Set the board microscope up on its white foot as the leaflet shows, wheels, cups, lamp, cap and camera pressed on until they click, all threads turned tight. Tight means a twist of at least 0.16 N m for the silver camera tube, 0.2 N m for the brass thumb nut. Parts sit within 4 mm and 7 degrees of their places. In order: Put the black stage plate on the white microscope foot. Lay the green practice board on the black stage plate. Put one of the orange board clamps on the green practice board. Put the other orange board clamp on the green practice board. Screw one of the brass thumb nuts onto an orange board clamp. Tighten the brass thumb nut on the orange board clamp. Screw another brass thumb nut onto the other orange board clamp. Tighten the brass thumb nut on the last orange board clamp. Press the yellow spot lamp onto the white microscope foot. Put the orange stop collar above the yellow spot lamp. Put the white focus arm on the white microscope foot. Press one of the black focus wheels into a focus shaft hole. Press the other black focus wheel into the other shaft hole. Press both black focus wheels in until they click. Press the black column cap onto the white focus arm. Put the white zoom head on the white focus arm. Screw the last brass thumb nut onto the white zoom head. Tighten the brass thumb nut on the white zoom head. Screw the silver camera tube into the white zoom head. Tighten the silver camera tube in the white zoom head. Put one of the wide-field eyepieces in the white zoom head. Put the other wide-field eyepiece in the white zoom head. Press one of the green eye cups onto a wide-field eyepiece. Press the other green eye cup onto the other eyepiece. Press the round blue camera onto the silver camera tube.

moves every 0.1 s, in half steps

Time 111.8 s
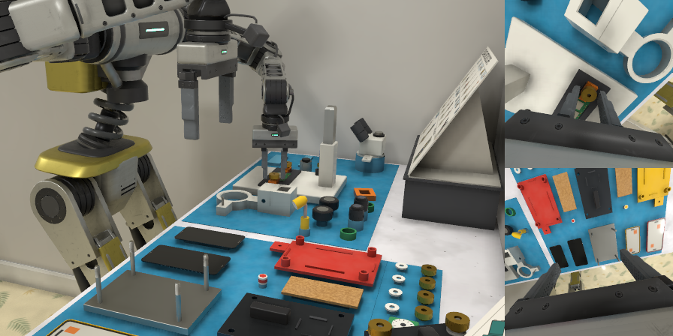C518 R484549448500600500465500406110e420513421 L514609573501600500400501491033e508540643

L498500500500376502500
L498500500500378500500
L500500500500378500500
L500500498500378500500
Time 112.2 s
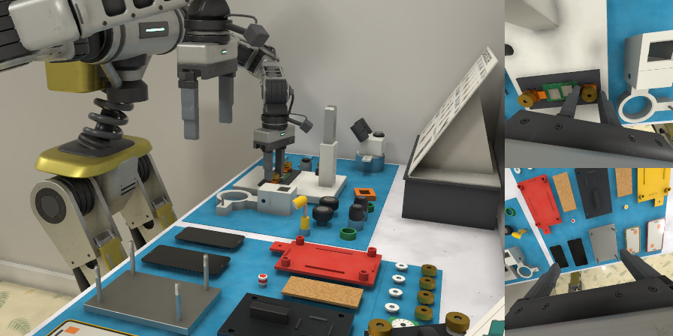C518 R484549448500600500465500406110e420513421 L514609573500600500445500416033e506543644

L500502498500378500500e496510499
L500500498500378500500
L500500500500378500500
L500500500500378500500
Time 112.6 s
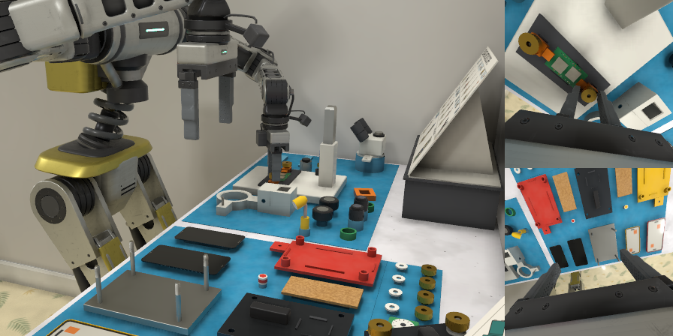C518 R484549448500600500465500406110e420513421 L514609572500600500530500405033e505546644

L500500500500378500500
L500500500498378500500
L500500500498404500481
L500500500500452500500e500502500
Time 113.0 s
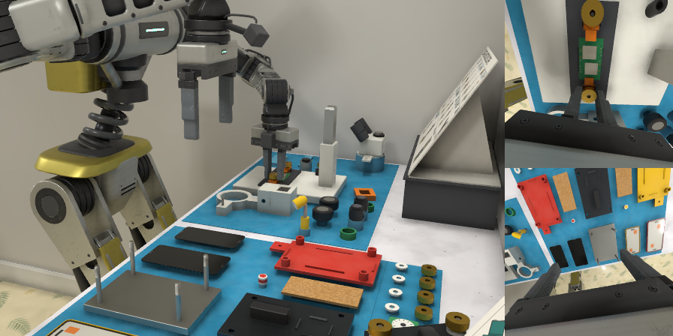C518 R484549448500600500465500406110e420513421 L514609572501600499587499451024e502550644

hold
hold
L498500500500526500500
L498500500500574500500
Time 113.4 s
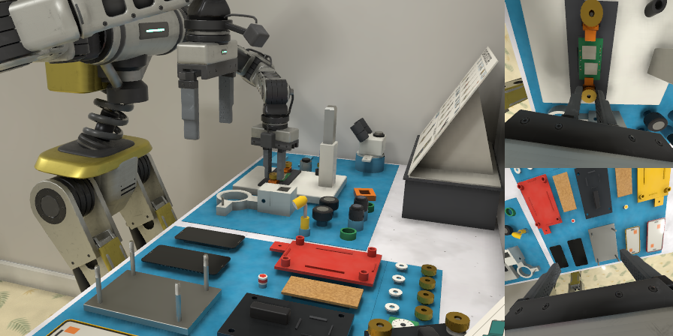C518 R484549448500600500465500406110e420513421 L514609572501600499581499441024e503549644

L498500500500610500500
L498500500500622500500
L498500502500622500500
L498500502500622500500e510480500
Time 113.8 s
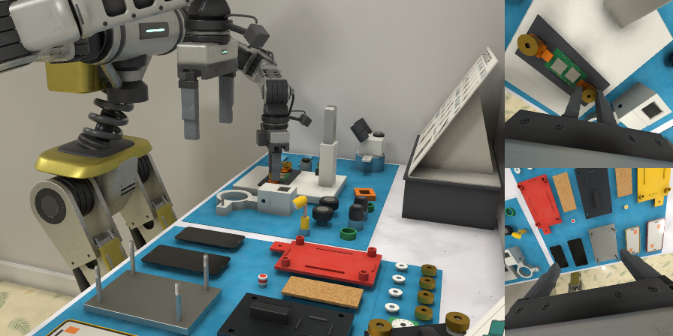C518 R484549448500600500465500406110e420513421 L514609572500600499507499400024e505547644

L498500502500624498500
L498500502500624498500
L498500502500624500500
L500500502502622500500
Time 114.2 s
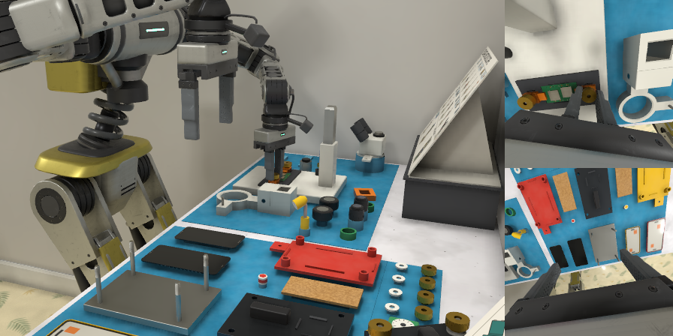C518 R484549448500600500465500406110e420513421 L514609572500600499426499432024e507543644

L500500502502622498500e510482498
L499500504502624498500
L499500504502624498500
L499500504500622498500
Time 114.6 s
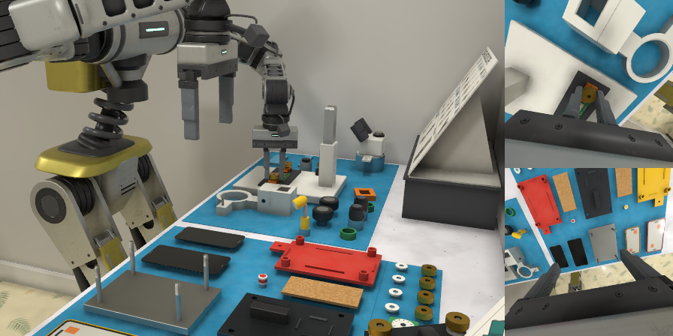C518 R484549448500600500465500406110e420513421 L514609572500600499401500515024e508540643

L502500502500622498500
L502500502500622498500
L502500502500622498500e511482496
L502500502501622496500
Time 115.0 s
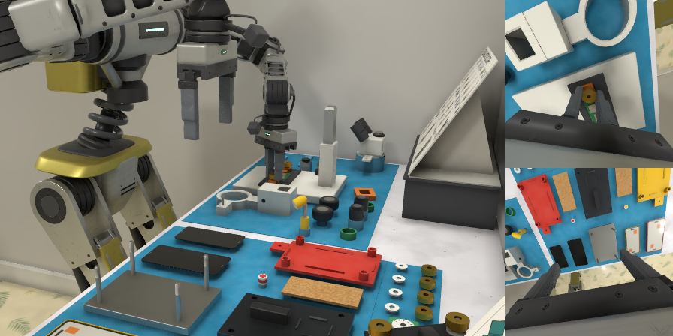C518 R484549448500600500465500406110e420513421 L514609572499600499449500586024e510537643

L502500502501622496500
L502500502500624498500
L502500500500624498500
L500500500500624500500
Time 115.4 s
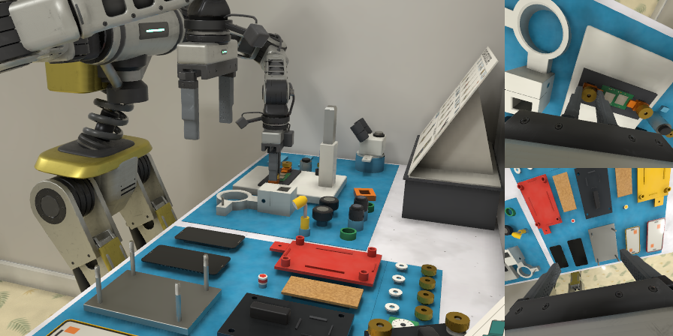C518 R484549448500600500465500406110e420513421 L515609572500600499524500597024e511535642

L500500502500626500500
L500500500500628500500e509482495
L500500500500600498500
L500500500500552498500
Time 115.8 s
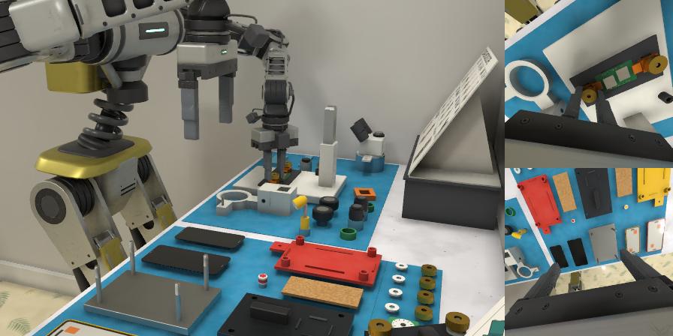C518 R484549448500600500465500406110e420513421 L514609572501600499589500545024e513532641

L500500500500516500500
hold
hold
L500500500500504500510
hold
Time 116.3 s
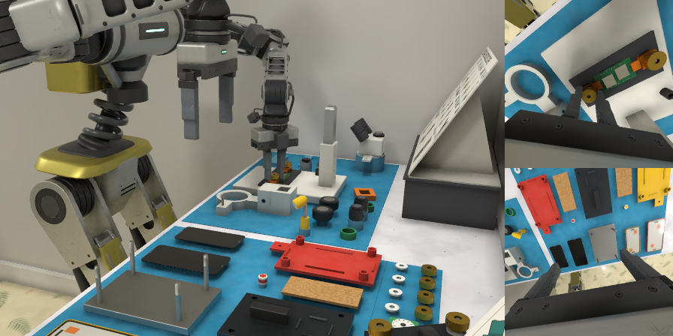C518 R484549448500600500465500406110e420513421 L514609572501600499590500543026e513532641

L500500500500502500500
hold
L500490500
L500470500
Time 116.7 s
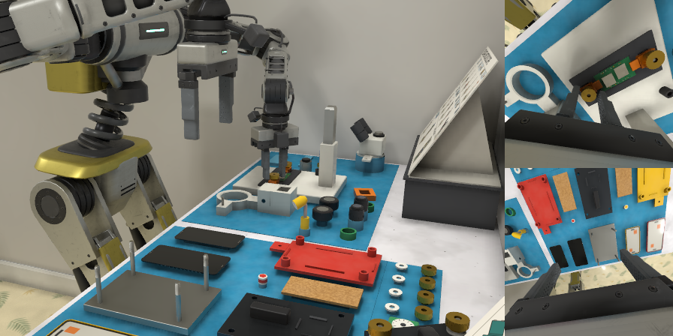C518 R484549448500600500465500406110e420513421 L514608572501600499591500542034e513532641

L503456490500496500500
L508458477502488502500
L512470459506472503497
L519484442509450505500
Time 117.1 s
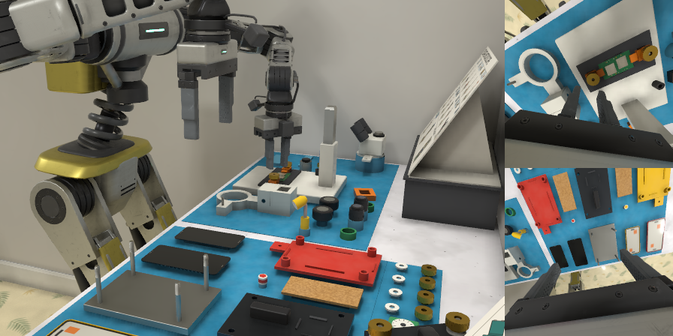C518 R484549448500600500465500406110e420513421 L516600566499600502584500555031e516530637

L522492433511430510500
L521496430510418512500
L519496430510412514500e523512429
L519496430508412515500e518508434
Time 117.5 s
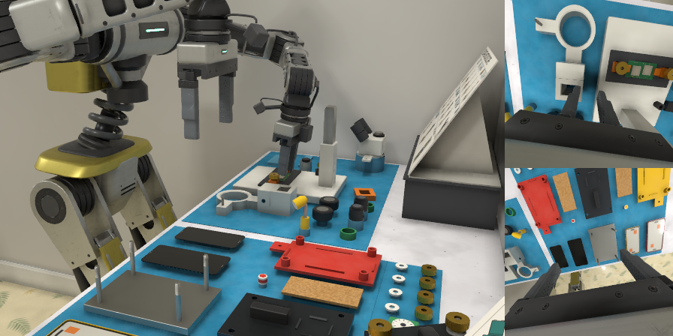C518 R484549448500600500465500406110e420513421 L521599551487599505537500593031e522533621

L521496428504412515500
L521496426502412514500
L520496424500412516500
L522496422496412516500
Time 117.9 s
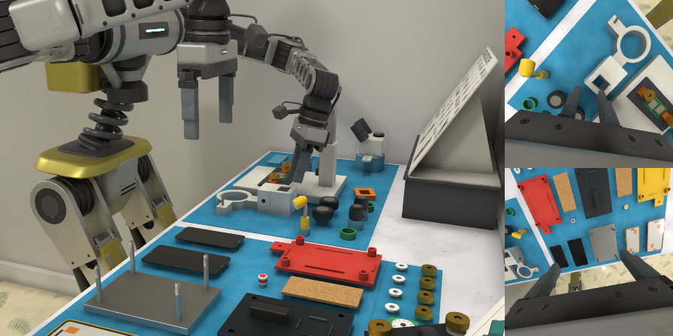C518 R484549448500600500465500406110e420513421 L525598535475597493474500597031e524536610

L524496421494414515500
L524496421492416513500e500508472
L524502423492430511500
L519510428493452507500
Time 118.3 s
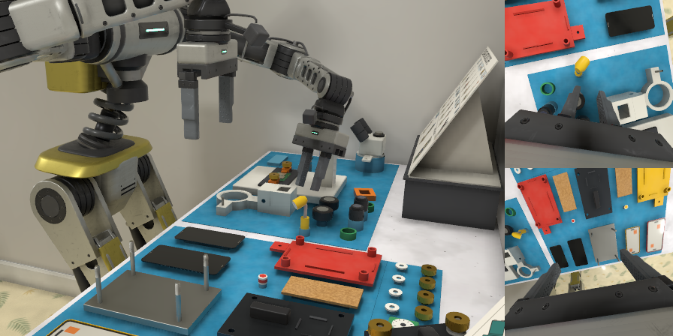C518 R484549448500600500465500406110e420513421 L530598519475593474427499569031e524538603

L511522443495474503500
L501528466498490500500
L496526483
hold
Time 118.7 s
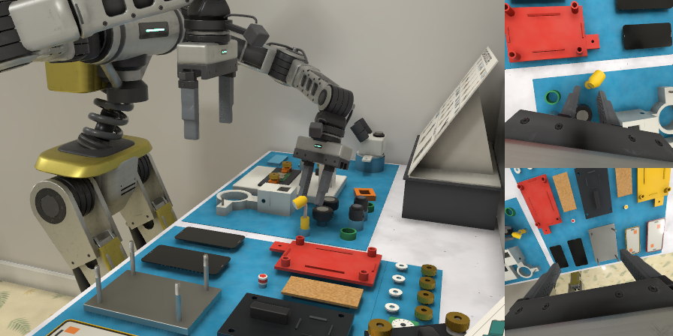C518 R484549448500600500465500406110e420513421 L531603512476593471422500563031e523542596

hold
hold
L499502504500486500500
L499504506500474500500
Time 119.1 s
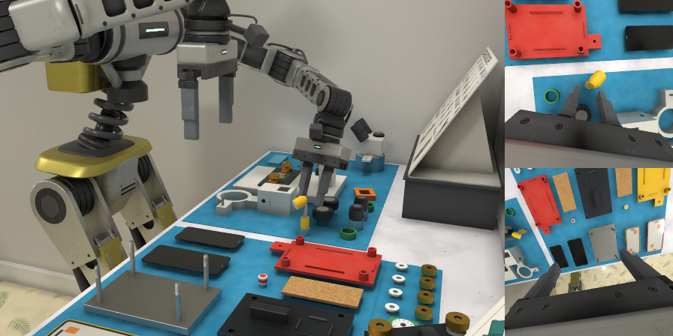C518 R484549448500600500465500406110e420513421 L531603513479593469418500558031e523542597

L496512501500476500500
L495520495500486500500
L493530491500492500500
L494536489500494500500
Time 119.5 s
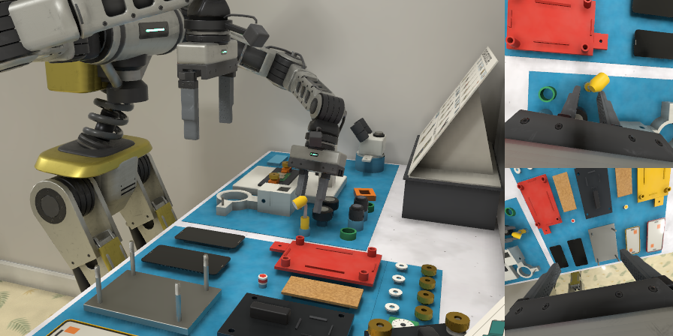C518 R484549448500600500465500406110e420513421 L530608511482593467413500549031e522544598

L494534489
L496528489500498498500
L497520493
L496510497500500500478
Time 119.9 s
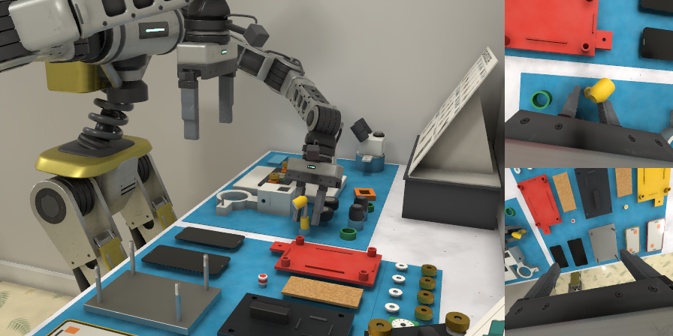C518 R484549448500600500465500406110e420513421 L529613510483593467412500548031e521548596

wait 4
L500498498500500500493
hold
hold
L500500500
L500488500
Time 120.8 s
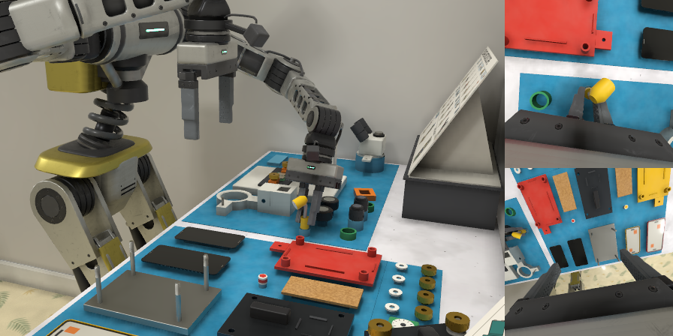C518 R484549448500600500465500406110e420513421 L529614510483593467412500548016e521548596

L500468500
L500442510e513468518
L501422531e516460539
L499416561500502500500e514458567
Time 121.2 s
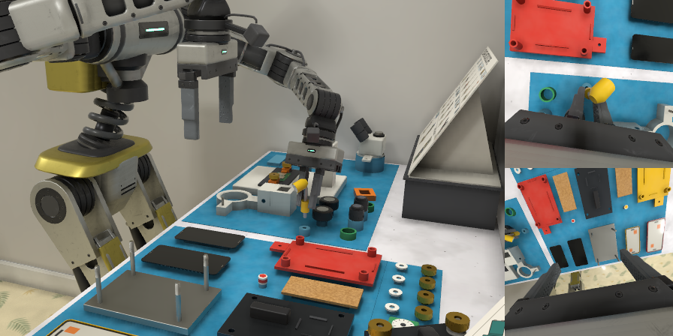C518 R484549448500600500465500406110e420513421 L529603512483593467412501548016e523542600

L490424592e504462594
L485432611502504502500e494462610
L484440621502506502500e480464616
L487446624e469468615
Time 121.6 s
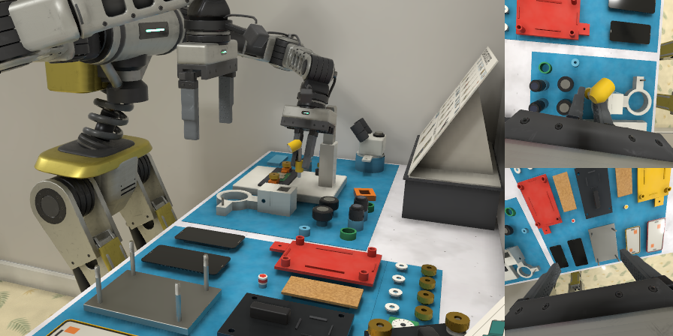C518 R484549448500600500465500406110e420513421 L527589531482593467413501549016e522534622

L493448624500506502500e456466615
L506450624500506502500e450464604
L520450622500506500500e446462593
L534454620502506500500
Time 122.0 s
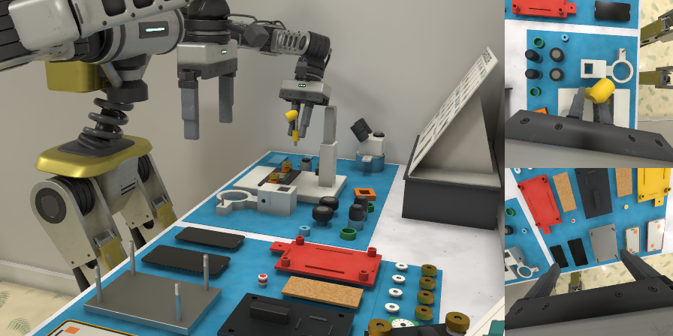C518 R484549448500600500465500406110e420513421 L526578557481593468415501552016e511526645

L549462619502506500500
L558482612500506502500
L560508600
L552546583500504500500
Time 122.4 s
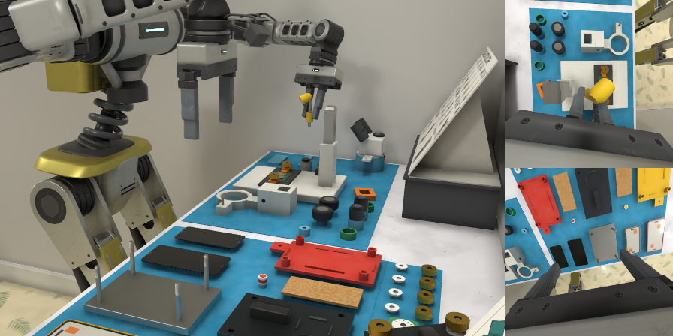C518 R484549448500600500465500406110e420513421 L536572581479593468417500556016e502523655

L541584563
L528608545
L518614527500502498500
L508598515e508522489
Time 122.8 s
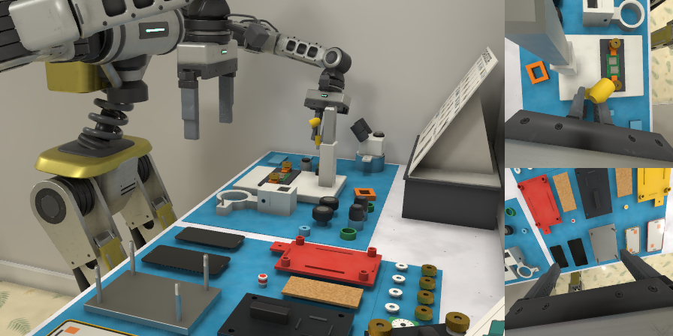C518 R484549448500600500465500406110e420513421 L544593594478593469418500558016e501528655

L503570507e507512491
L502540502
L500516500
hold
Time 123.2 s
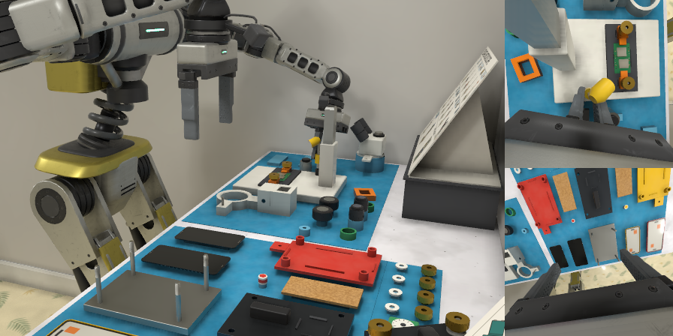C518 R484549448500600500465500406110e420513421 L545603595479593469418501558016e503530654

hold
hold
hold
L500500500502500502500
L502504500
